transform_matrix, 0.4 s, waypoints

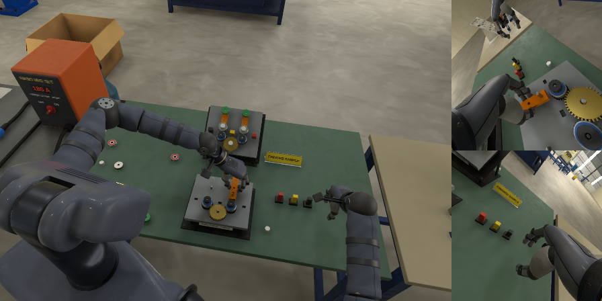R 621 -323 133, 0 0 -100, 94 34 0, 48, tips 15 15 124, 24 78 126, 6 78 125, -10 40 65, -21 39 59. L 543 -3 92, -1 -2 -100, -41 91 -1, 19, tips 15 -29 124, 24 -62 125, 6 -63 125, -10 -43 55, -22 -42 51. Base. Camera 12 -259 938, 58 33 -74, 53 -85 4
right matrix: -0.343 0.939 0.003 0.621 0.939 0.343 0.002 -0.323 0.001 0.003 -1.000 0.133; gripper: 0.048; thumb: 0.015 0.015 0.124; index: 0.024 0.078 0.126; middle: 0.006 0.078 0.125; ring: -0.010 0.040 0.065; little: -0.021 0.039 0.059
left matrix: -0.911 -0.412 -0.009 0.543 -0.412 0.911 -0.017 -0.003 0.015 -0.011 -1.000 0.092; gripper: 0.019; thumb: 0.015 -0.029 0.124; index: 0.024 -0.062 0.125; middle: 0.006 -0.063 0.125; ring: -0.010 -0.043 0.055; little: -0.022 -0.042 0.051
base: 0.000 0.000 0.000

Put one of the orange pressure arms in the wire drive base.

right index: 0.023 0.079 0.125
left matrix: -0.911 -0.412 -0.009 0.543 -0.412 0.911 -0.017 -0.003 0.015 -0.012 -1.000 0.077; gripper: 0.004; thumb: 0.017 -0.051 0.117; index: 0.022 -0.050 0.121; middle: 0.006 -0.055 0.121; ring: -0.010 -0.044 0.055; little: -0.021 -0.041 0.051
